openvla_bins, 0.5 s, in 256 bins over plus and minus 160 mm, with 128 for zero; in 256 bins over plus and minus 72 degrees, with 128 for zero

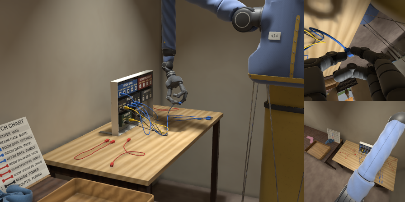R 184 1 2360, 32 87 -37, 91 -39 -15, 0, tips 0 -29 165, 15 -2 170, -15 -25 119. Base. Camera 1573, 0 -97 -23

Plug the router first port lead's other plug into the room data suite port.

95 106 123 128 182 141 0 128 128 128 128 128 128 128 128 128 128 128 128
